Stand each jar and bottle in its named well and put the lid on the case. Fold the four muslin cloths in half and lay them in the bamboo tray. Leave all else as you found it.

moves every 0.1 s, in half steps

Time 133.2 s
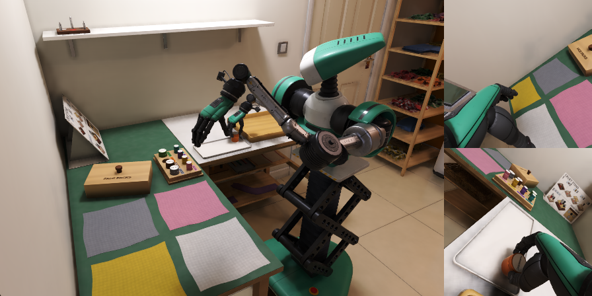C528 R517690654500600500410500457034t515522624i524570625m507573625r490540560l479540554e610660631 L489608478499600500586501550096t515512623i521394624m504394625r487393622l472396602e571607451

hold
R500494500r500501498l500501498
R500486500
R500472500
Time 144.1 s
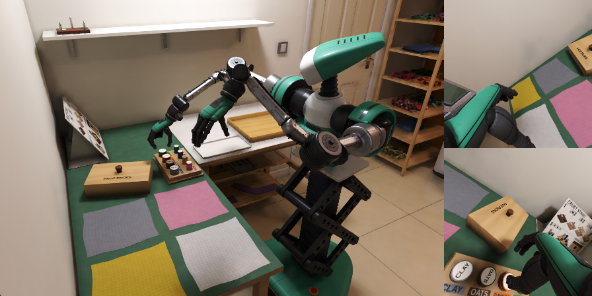C528 R426666574500600500402500478050t515514624i524579625m506579625r490540566l478538560e516591628 L489609478499600500586501550096t515512623i521394624m504394625r487393622l472396602e571607451

hold
hold
Re499508504
Re500520510
Re501532516
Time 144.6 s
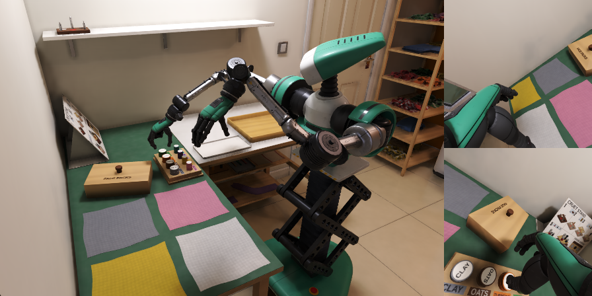C528 R426666574500600500402500478050t515514624i524579625m506579625r490540566l478538560e516592629 L489608478499600500586501550096t515512623i521394624m504394625r487393622l472396602e571607451

R502500500e499538516
Re499536514
Re500534512
Re500530510
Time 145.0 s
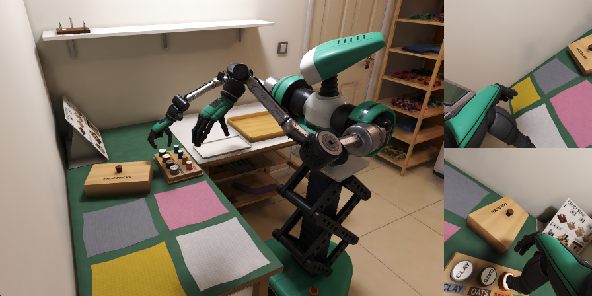C528 R427666574500600500402500478050t515514624i524579625m506579625r490540566l478538560e516600632 L489608478499600500586501550096t515512623i521394624m504394625r487393622l472396602e571607451

Re500528508
Re501528506 Le498504502
hold
hold
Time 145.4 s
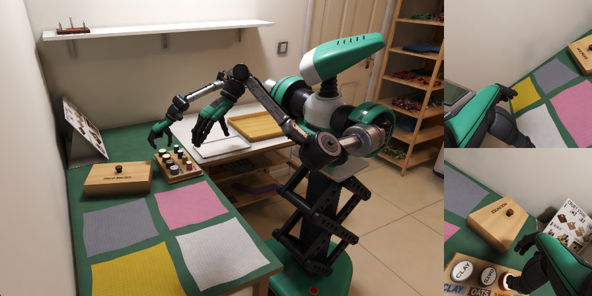C528 R427666574500600500402500478050t515514624i524579625m506579625r490540566l478538560e516605633 L489608478499600500586501550096t515512623i521394624m504394625r487393622l472396602e570608451

R502500502
hold
hold
hold
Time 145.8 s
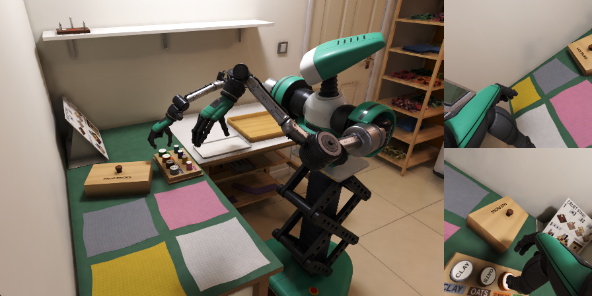C528 R427666574500600500402500478050t515514624i524579625m506579625r490540566l478538560e516605633 L489609478499600500586501550096t515512623i521394624m504394625r487393622l472396602e570608451

B504497505
B510492514
B518486526
R492506498 B526482536
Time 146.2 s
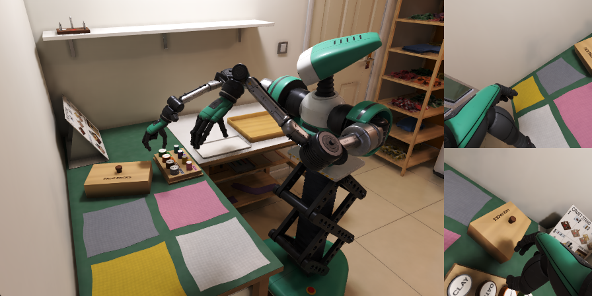C528 R420665565500600500404499473050t515514624i524579625m506579625r490540566l478538560e508605630 L487608472499600499584501555096t515512623i521394624m504394625r487393622l472396602e569608450

B532478544
B534476548
B534475548
B532477545
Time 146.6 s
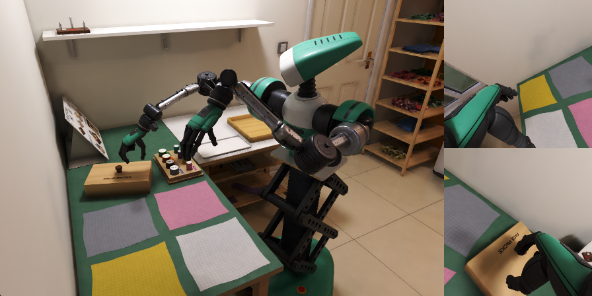C528 R400666539500600500408500460050t515514624i524579625m506579625r490540566l478538560e481605616 L480609457499600500575501566096t515512623i521394624m504394625r487393622l472396602e566608446

B527480539
B520485530
B513490518
hold
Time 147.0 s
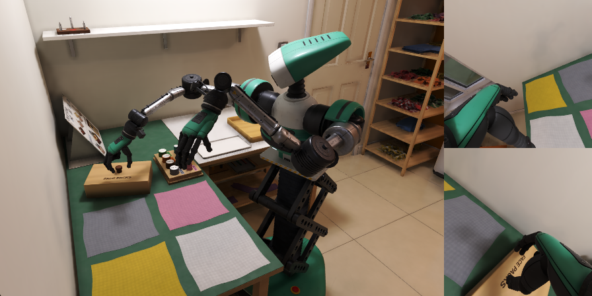C528 R392666525500600500411501453050t515514624i524579625m506579625r490540566l478538560e464605605 L478609448500600500570500571096t515512623i521394624m504394625r487393622l472396602e564608443

hold
hold
hold
hold
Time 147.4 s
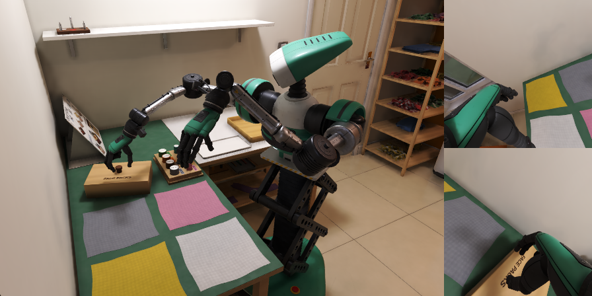C528 R393665525500600500412500453050t515514624i524579625m506579625r490540566l478538560e464605605 L478608448499600499570501571096t515512623i521394624m504394625r487393622l472396602e564608443

R495502503500506500500
R496500507500512500500
R498500512500520500500e499488496 Le500500500
R495502515500526500500e500484492
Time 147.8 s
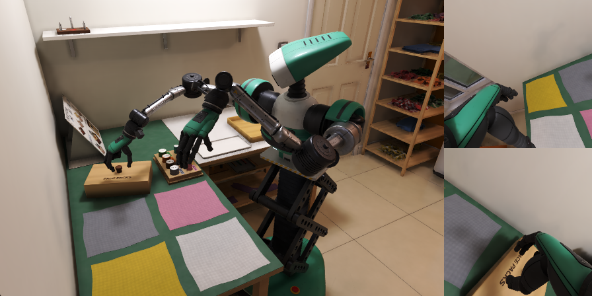C528 R392666527500600500407500463050t515514624i524579625m506579625r490540566l478538560e464604605 L478608448499600499570501571096t515512623i521394624m504394625r487393622l472396602e564608443

R491502516500530500500e500480490
R491504516500532500500e498482487
R490504518500532500500e498482487
R490504518502532500500e497488485
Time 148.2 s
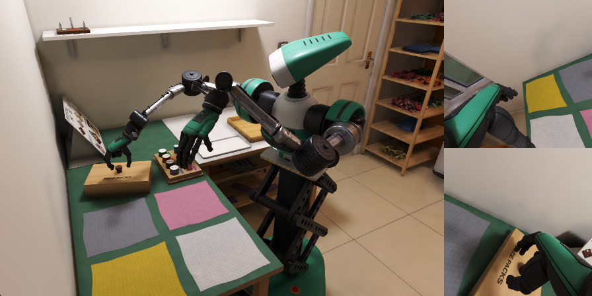C528 R390667530500600499402500483050t515514624i524579625m506579625r490540566l478538560e463600603 L478609448499600499570501571096t515512623i521394624m504394625r487393622l472396602e564608443

R490502518502532500500e497490485
R492504519500530500500e495496485
R490502518500530500500
R490504518500532500500
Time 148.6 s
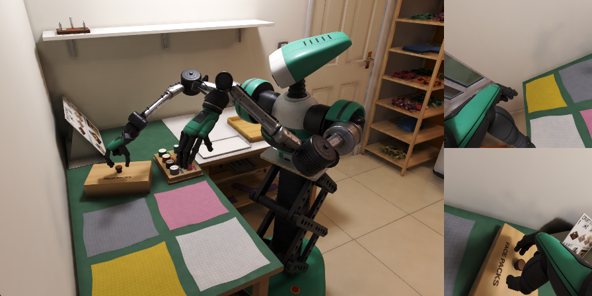C528 R388668534500600500400500509050t515514624i524579625m506579625r490540566l478538560e463599600 L478609448499600499570501571096t515512623i521394624m504394625r487393622l472396602e564608443

R490504518502532500500
R492504519502532500500
R492504519500532500500
R492504519500532500500e497482473
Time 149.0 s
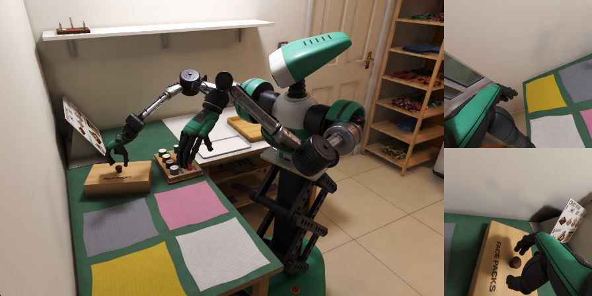C528 R386669538500600499405500532050t515514624i524579625m506579625r490540566l478538560e462598596 L478608448499600499570501571096t515512623i521394624m504394625r487393622l472396602e564608443

R490504518500532500500
R490500518500532500500
R490504518502530498500
R491504516502528500500
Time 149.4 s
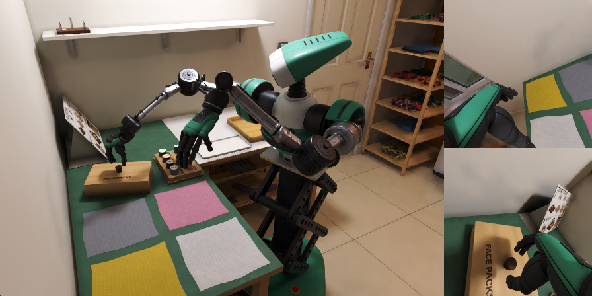C528 R383670542500600500415500552050t515514624i524579625m506579625r490540566l478538560e461596590 L478609448499600499570501571096t515512623i521394624m504394625r487393622l472396602e564608443

R493502513500522500500
R496500509500516500500
hold
R500500502
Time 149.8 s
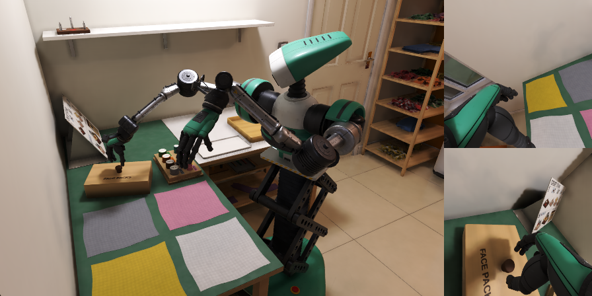C528 R383670544500600500420500560050t515514624i524579625m506579625r490540566l478538560e460596588 L478608448499600499570501571096t515512623i521394624m504394625r487393622l472396602e564608443

R500500500500500500500
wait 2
R502504498
R501510496
R501518494
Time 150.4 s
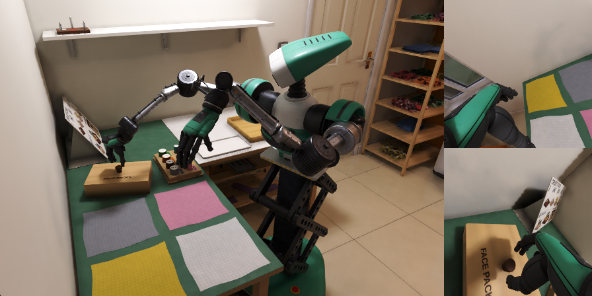C528 R383671543500600500420500560050t515514624i524579625m506579625r490540566l478538560e460597587 L478608448499600499570501571096t515512623i521394624m504394625r487393622l472396602e564608443

R501524494
R503528496e499498484
R500526498
R500520500
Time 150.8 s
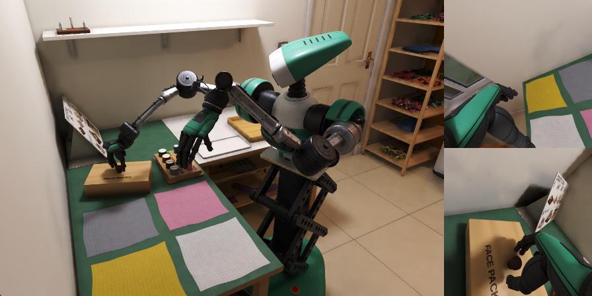C528 R383677542500600500420500560050t515514624i524579625m506579625r490540566l478538560e460597584 L478608448499600499570501571096t515512623i521394624m504394625r487393622l472396602e564608443

R502516502
hold
hold
hold
Rt500503500i500498500m500498500
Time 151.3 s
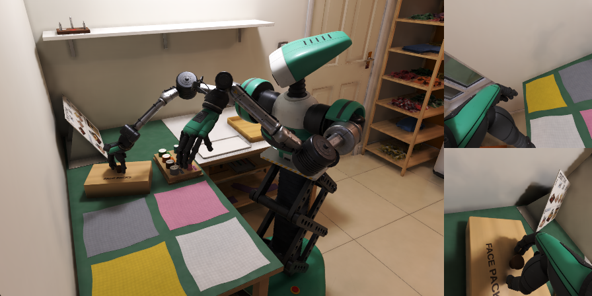C528 R383679543500600500420500560050t515514624i524579625m506579625r490540566l478538560e460598584 L478608448499600499570501571096t515512623i521394624m504394625r487393622l472396602e564608443

Rt500505500i500495500m500496500
Rt500505500m500496500
Rt500504500i500496500m500496500
Rt500504500i500496500m500496500
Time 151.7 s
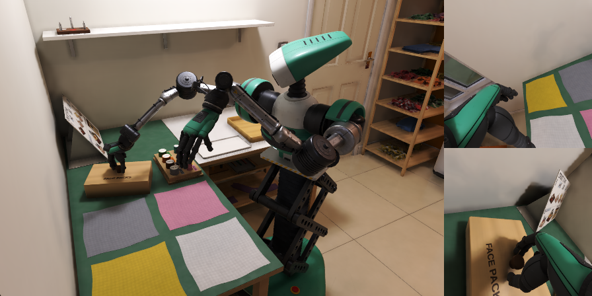C528 R383679543500600500420500560039t515520624i524573625m506574625r490540566l478538560e459598584 L478608448499600499570501571096t515512623i521394624m504394625r487393622l472396602e564608443

Rt500504500i500496500m500496500
Rt500504500i500496500m500496500
Rt500504500i500496500m500496500
Rt500504500i500496500m500496500
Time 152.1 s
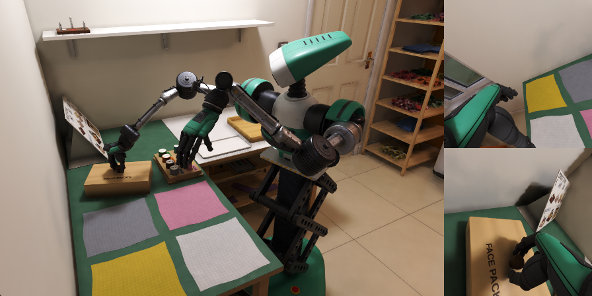C528 R383679543500600500420500560030t515524624i524569625m506570625r490540566l478538560e459598584 L478608448499600499570501571096t515512623i521394624m504394625r487393622l472396602e564608443

Rt500504500i500496500m500496500
Rt500504500i500496500m500496500
Rt500504500i500496500m500496500
Rt500504500i500496500m500501500
Rt500505499i500498500m500498500
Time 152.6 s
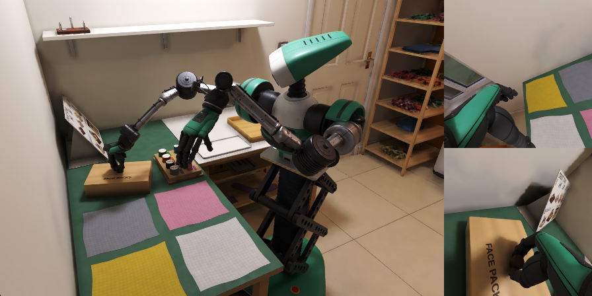C528 R383679543500600500420500560022t515528625i524564625m506566625r490540566l478538560e459598584 L478608448499600499570501571096t515512623i521394624m504394625r487393622l472396602e564608443

Rt501515495i499494498m500493497r500500498l501501498
Rt502524491i498489496m499487495r500500497
Rt503526490i498487495m499487494l501501497
Ri498487496m500486495r500500497
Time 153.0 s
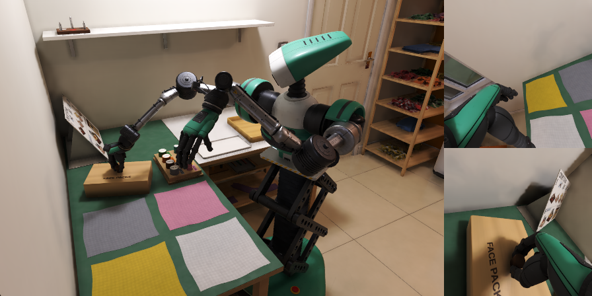C528 R383679543500600500420500560015t515533623i524562625m505564624r490540563l479540557e459598584 L478609448499600499570501571096t515512623i521394624m504394625r487393622l472396602e564608443

R500496498i498487496r500500497l500500498 L502498500
Rm500487495r500500497l500500498
Rt502524491r500500497l500500498
hold
Rr500501497l500501498
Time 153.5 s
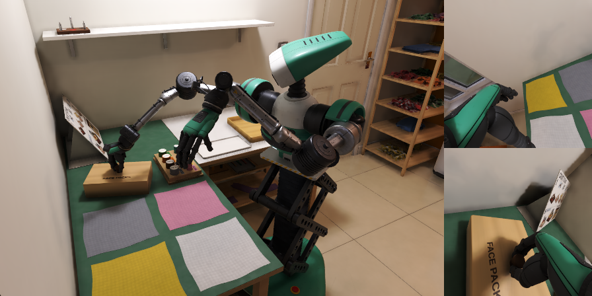C528 R383679542500600500420500560015t516532624i524562625m506564625r491540560l479540554e459598583 L478608448499600499570501571096t515512623i521394624m504394625r487393622l472396602e564608443

R502496500
hold
Rr499501499l500501498
hold
hold
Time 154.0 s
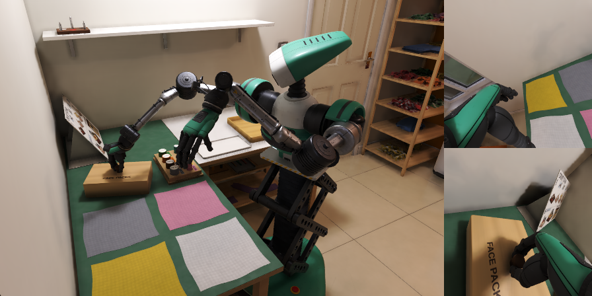C528 R383679542500600500420500560015t516532624i524562625m506564625r490541557l478541551e459598583 L478608448499600499570501571096t515512623i521394624m504394625r487393622l472396602e564608443

R502494500r500501499
R502490500
R502486500
R500484500
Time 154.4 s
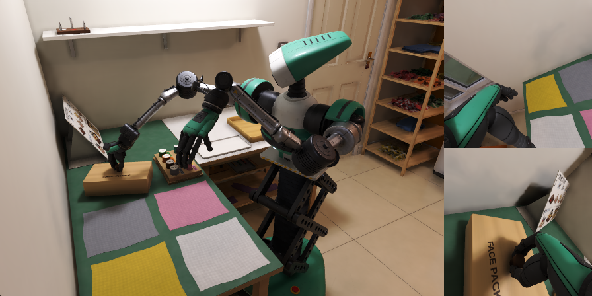C528 R383677542500600500420500560014t516533623i524562625m506564625r490542556l478541551e460597584 L478608448499600499570501571096t515512623i521394624m504394625r487393622l472396602e564608443

R500482500
R500482500
R502482500
R502480500
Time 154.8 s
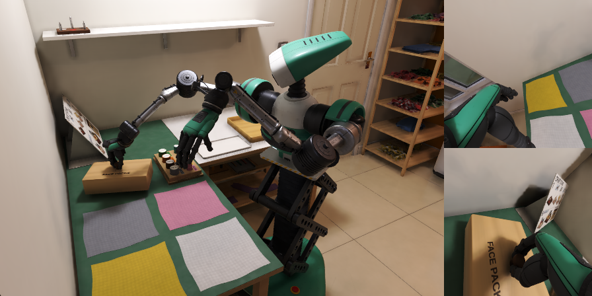C528 R383674542500600500420500560014t516533623i524562625m506564625r490542556l478541551e460596585 L478608448499600499570501571096t515512623i521394624m504394625r487393622l472396602e564608443

R500480500
R500482500
R502484500
R502488500
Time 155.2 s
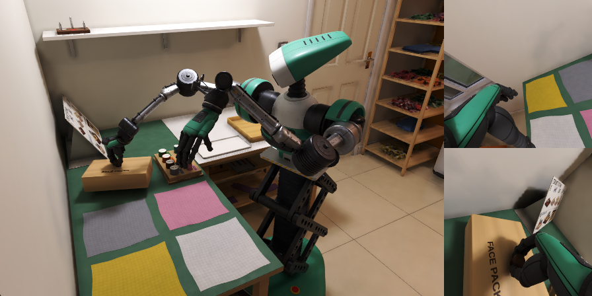C528 R383671542500600500420500560014t516533623i524562625m506564625r490542556l478541551e460595585 L478608448499600499570501571096t515512623i521394624m504394625r487393622l472396602e564608443

hold
hold
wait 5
R502492498502500500500
R502484498504500501500
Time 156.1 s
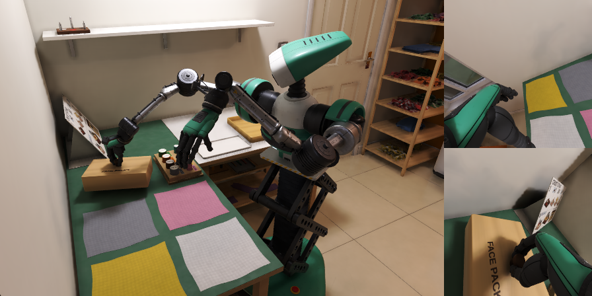C528 R383671542500600501420500560014t516533623i524562625m506564625r490542556l478541551e460595585 L478608448499600499570501571096t515512623i521394624m504394625r487393622l472396602e564608443

R500474498504498503500
R500468500505496503500
R502460500508494502500t501522491m499487494r500501499
R504456499508492502500
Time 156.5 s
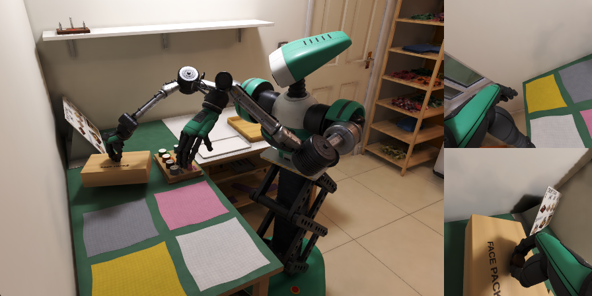C528 R383664542498600505418496558014t516534623i524562625m506563625r490543556l478542551e461592585 L478608448499600499570501571096t515512623i521394624m504394625r487393622l472396602e564608443

R510458502508490502500
R517462508505486503500
R520472512504480503500
R522484515502476500500
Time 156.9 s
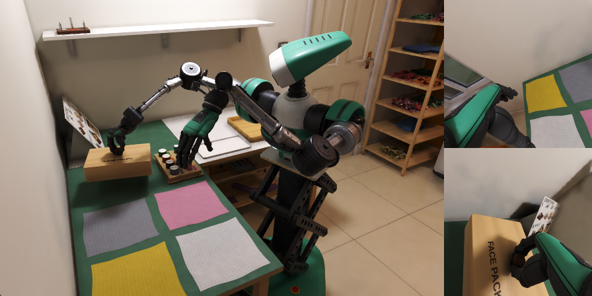C528 R386658544496600508412492547014t515534623i524562625m505563625r490543556l478542551e463589592 L478608448499600500570501571096t515512623i521394624m504394625r487393622l472396602e564608443

R525492517500476498500
R529494518500476500500
R529496518500474500500
R529498516500474500500
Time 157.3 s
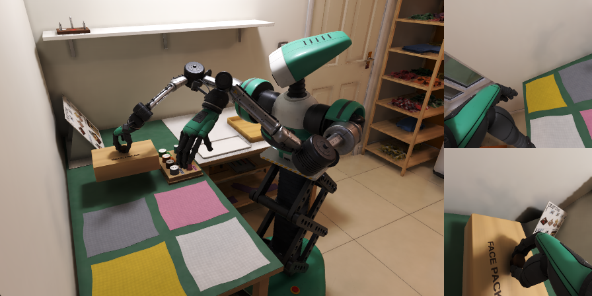C528 R392657548494600508405492530014t515534623i524562625m505563625r490543556l478542551e466591604 L478608448499600500570501571096t515512623i521394624m504394625r487393622l472396602e564608443

R531498519500474500500
R531496519498476500500
R531496519498476498500
R529496518500474498500
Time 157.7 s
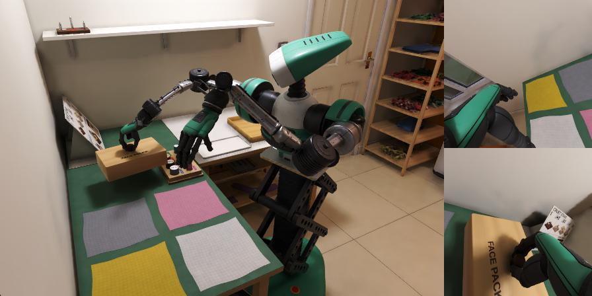C528 R398657552493600506401493512013t515534623i524562625m505563625r490543556l478542551e471601618 L478608448499600500570501571096t515512623i521394624m504394625r487393622l472396602e564608443

R529498516500474500500
R529496516500474500500t502521493i498487495
R529496516500474500500
R529496518500476500500
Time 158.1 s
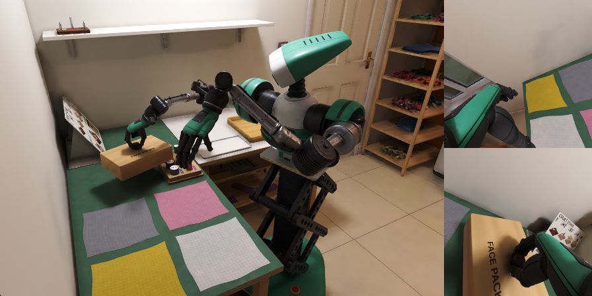C528 R403657555492600505400493496014t515534623i524561625m505563625r490543556l478542551e477622626 L478608448499600500570501571096t515512623i521394624m504394625r487393622l472396602e564608443

R529498518500476500500
R529498518500474500500
R529496520500474500500
R529496520500476500500
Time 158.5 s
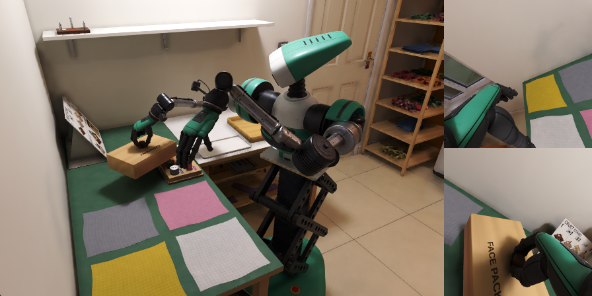C528 R409657559492600503403493477013t515533624i524561624m505563625r490543556l478542551e485636629 L478608448499600500570501571096t515512623i521394624m504394625r487393622l472396602e564608443

R529496520500476500500
R529498518500476500500
R527498518500476500500
R527498518500474500500
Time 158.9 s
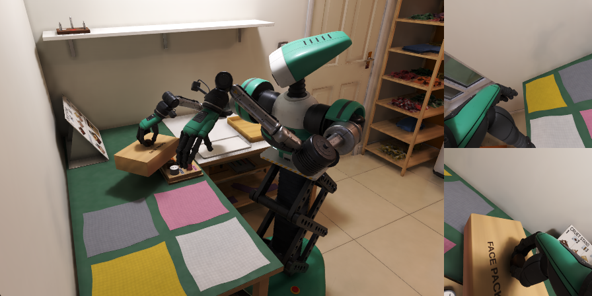C528 R415657563491600502408492461013t515533624i524561624m505563625r490543556l478542551e493644631 L478608448499600500570501571096t515512623i521394624m504394625r487393622l472396602e564608443

R527498518500474500500
R527498518500476500500
R527498518500476500500
R527498518500474500500
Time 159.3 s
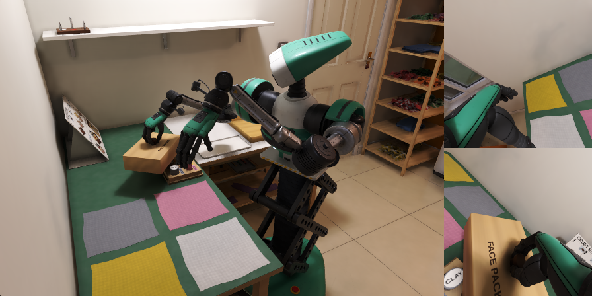C528 R420657567490600500417492444013t515533624i524561624m505563625r490543556l478542551e500650632 L478608448499600499570501571096t515512623i521394624m504394625r487393622l472396602e564608443

R527500518500474498500
R527500518500476498500
R527498518500476500500
R527498518500474500500
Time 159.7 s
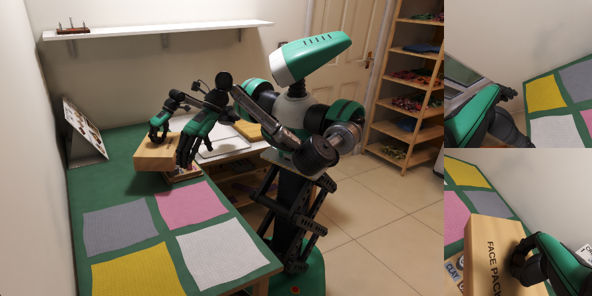C528 R426658571491600498429492430013t515533624i524561624m505563625r490543556l478542551e505653633 L478608448499600499570501571096t515512623i521394624m504394625r487393622l472396602e564608443

R527498518500474500500
R527500518500476500500
R527500518500476500500
R527498518500474500500
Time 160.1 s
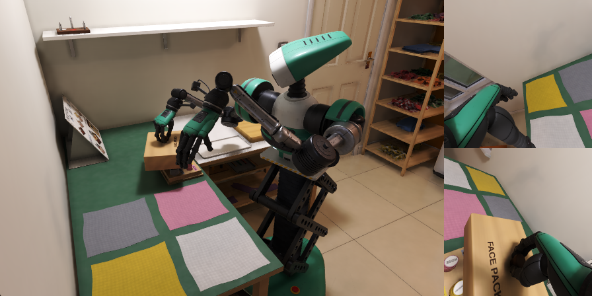C528 R432658575491600496445492417013t515533624i524561624m505563625r490543556l478542551e510655633 L478608448499600499570501571096t515512623i521394624m504394625r487393622l472396602e564608443

R525498517500474498500
R525500517500476498500
R525500517500476498500
R525498517500478500500
